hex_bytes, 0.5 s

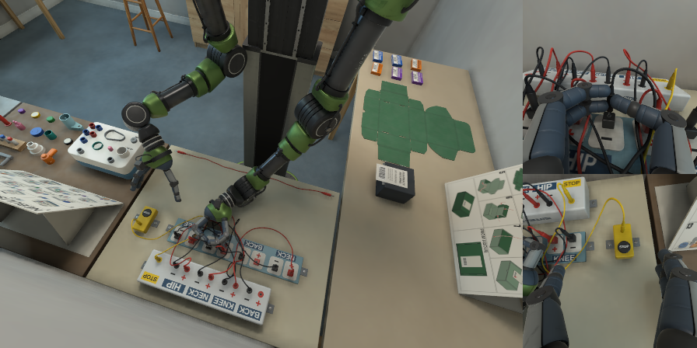R -295 706 355, -15 80 -58, -96 2 28, 126, tips 0 -75 145, 12 74 147, -12 74 147. L -121 753 198, -20 -1 -98, -98 2 20, 0, tips 0 9 125, 12 -8 130, -12 -8 130. Base. Camera 810, 5 85 52, 100 -6 0

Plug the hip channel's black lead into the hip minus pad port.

8008008008008008000008008008008008008008008008007EC8047FF800800800FFF800800800800800800800800800800800800
